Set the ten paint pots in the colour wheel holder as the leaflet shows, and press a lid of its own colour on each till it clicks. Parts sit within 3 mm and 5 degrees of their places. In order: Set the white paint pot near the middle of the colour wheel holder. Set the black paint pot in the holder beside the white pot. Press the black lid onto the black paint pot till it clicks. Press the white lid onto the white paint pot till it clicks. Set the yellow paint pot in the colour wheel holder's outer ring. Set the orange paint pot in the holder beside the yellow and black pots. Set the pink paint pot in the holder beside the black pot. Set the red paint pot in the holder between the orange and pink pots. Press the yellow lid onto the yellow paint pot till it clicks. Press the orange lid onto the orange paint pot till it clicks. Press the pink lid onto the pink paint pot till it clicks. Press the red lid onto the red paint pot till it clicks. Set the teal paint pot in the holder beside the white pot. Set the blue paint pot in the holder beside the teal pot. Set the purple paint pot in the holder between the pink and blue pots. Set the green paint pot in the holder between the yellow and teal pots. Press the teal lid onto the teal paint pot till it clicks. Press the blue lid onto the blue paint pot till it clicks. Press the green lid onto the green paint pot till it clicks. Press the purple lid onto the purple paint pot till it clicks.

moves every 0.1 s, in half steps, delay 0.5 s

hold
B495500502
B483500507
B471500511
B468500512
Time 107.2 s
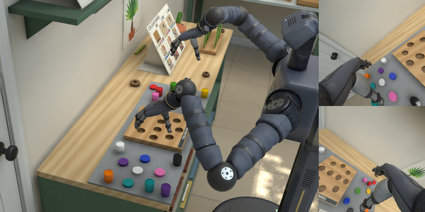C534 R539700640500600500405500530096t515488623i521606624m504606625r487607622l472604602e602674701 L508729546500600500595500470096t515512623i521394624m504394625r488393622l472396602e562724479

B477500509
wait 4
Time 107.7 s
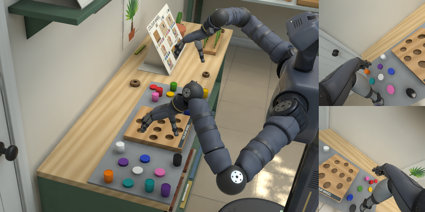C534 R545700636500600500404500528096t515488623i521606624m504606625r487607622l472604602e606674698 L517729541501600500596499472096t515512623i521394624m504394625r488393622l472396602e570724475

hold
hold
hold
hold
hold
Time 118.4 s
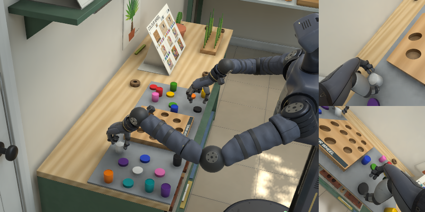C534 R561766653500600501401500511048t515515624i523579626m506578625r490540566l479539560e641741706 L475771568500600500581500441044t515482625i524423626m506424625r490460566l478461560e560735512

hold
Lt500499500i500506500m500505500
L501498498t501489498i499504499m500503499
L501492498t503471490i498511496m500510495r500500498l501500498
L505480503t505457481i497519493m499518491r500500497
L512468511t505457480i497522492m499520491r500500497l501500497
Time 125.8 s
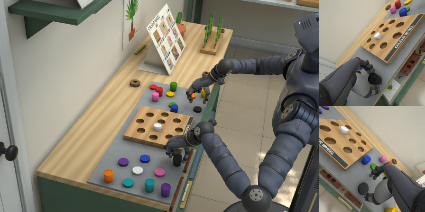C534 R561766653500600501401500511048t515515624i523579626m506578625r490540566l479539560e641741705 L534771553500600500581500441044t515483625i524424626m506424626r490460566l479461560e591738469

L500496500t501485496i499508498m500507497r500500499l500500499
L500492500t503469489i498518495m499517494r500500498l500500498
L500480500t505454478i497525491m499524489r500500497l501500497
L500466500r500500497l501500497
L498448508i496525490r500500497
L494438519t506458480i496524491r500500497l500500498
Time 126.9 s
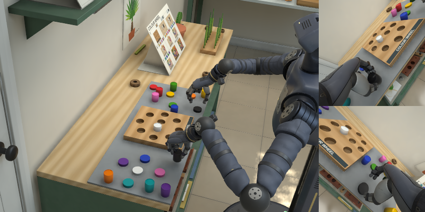C534 R561766653500600501401500511048t515515624i523579626m506578625r490540566l479539560e641741705 L534764554499600500581501441027t514474624i525433625m507432625r491460562l479461556e588736470

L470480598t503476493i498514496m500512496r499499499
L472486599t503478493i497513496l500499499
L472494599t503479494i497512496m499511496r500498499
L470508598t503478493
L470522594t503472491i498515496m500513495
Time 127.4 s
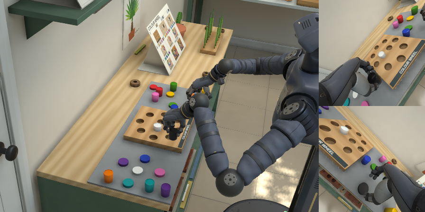C534 R561766653500600501401500511048t515515624i523579626m506578625r490540566l479539560e641741705 L528751573500600500581500441027t515475624i524432626m506432625r491459558l479460553e571739491

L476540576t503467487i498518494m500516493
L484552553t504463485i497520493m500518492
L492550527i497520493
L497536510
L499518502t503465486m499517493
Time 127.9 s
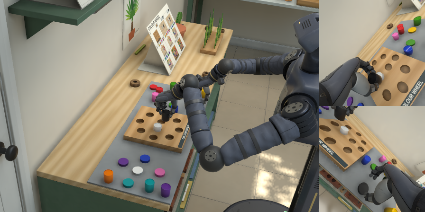C534 R561766653500600501401500511048t515515624i523579626m506578625r490540566l479539560e641741705 L520749601500600500581500441028t516475624i524432625m506433625r490458556l478458551e560738518

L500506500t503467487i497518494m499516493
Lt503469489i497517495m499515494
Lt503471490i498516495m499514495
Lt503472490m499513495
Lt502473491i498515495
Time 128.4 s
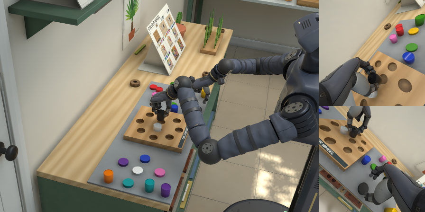C534 R561766653500600501401500511048t515515624i523579626m506578625r490540566l479539560e641741705 L516760614500600500581500441027t516475624i524433625m507433625r490457556l478458551e561741528

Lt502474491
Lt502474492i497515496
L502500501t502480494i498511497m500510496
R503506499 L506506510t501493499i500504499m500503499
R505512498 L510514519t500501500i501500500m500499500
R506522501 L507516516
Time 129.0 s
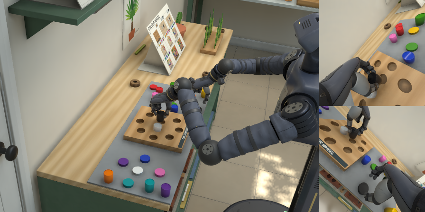C534 R561766653500600501401500511048t515515624i523579626m506578625r490540566l479539560e641741705 L516761614500600500581500441027t516475624i524432625m505433625r490457556l478458551e561741528

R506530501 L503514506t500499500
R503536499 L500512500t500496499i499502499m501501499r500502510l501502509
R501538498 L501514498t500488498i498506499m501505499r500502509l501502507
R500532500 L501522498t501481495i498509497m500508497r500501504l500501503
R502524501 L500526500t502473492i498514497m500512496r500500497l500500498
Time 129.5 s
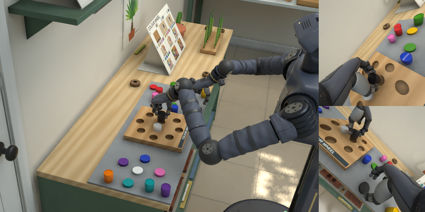C534 R562767653500600501401500511048t515515624i523579626m506579625r490540566l479539560e641742705 L517763616500600500581500441031t516477625i525431626m505431625r490457556l478458551e562742530

R502512501 L500518500i498513496r500500497
Lt503476493r500500497l501499498
Lt503478494i498512497m499511496r500500497l501499498
Rt500499500 Lt503480495i499510498m499509497l500499498
Rt500505500i500496500m500496500 Lt502485497i499507499m500507498
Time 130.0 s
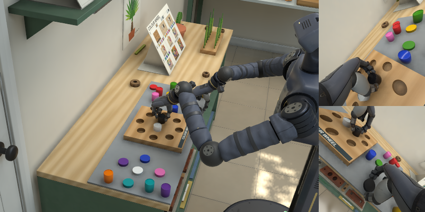C534 R562777653500600500401500511048t515515624i523579626m506579625r490540566l479539560e645744705 L518768617500600500581500441029t515476624i524432625m506432625r490459563l479460557e563744530

R500504500t500513500i500488500m500488500 Lt500495499i500503499m501502499r500500501l500500501
R500502500t500512500m500488500 L498498499t499501500i500500499m501499500
R500502500t500512500i500488500m500493500 L497496501t499502500i500498500m500498500
Rt500503499i500498499m500499499 L499494502t500503500i499497500m500497500
Rt501509498i500497499m500497498r500500499l500501499 L500482500t500504500i499496500m500496500e491486500
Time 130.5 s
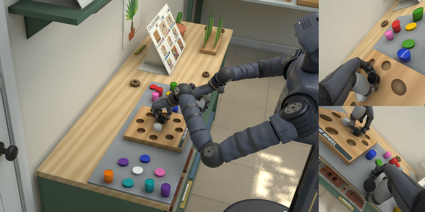C534 R562777653499600500401499511048t515515624i523579626m506578625r490540566l479539560e646745705 L518769616500600500581500441028t515475624i524432626m506432625r490459559l479459553e564745529

Rt501515497i499495498m500494498r500500497l501500497 L500466496t500508500i500492500m500492500r500500502l500501502
R502500501t501519496i499493498m500492498l501500497 L493460475t500506500i500493500r500501503l500502503
R500496500r500500497l501501497 L484464450i500495500l500501504
R495482497r500500497l501501497 L478474421r500500502
R488468489t501516497i499492499r500500497 L472486402r500500502
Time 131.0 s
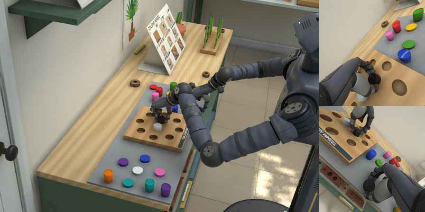C534 R562777653500600500401500511037t515518625i524569626m506570626r490540566l479539560e645745705 L518768617500600500581500441035t515479625i524429626m506429625r490459560l479460554e563745530

R467456472500496500500i499492498r500500497l500500498 L468494393r500500502
R446452458500494500500 L468498393r500500502l501500501
R431454447500492500500r500501497l500500498 L468504393
R425460442500490500500 L467506392
R422464438500490500500 L469506391
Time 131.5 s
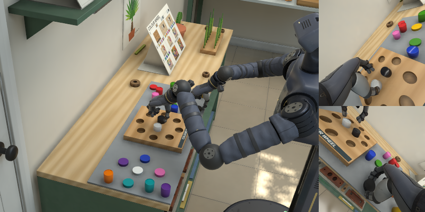C534 R562774653500600500401500511035t515520624i524570625m506570626r490540561l479540555e645744705 L514759603499600500581501441049t515485625i524421625m506422625r490460563l478461559e561741522

R421468437500490500500r499501499l500501499 L469506391
R419474436499490502500 L470510394e528480433
R418482438499490502500 L469514396
R423494441501492503500t502516497r500501499l500501499 L471516401
R433504448501494503500 L475516415
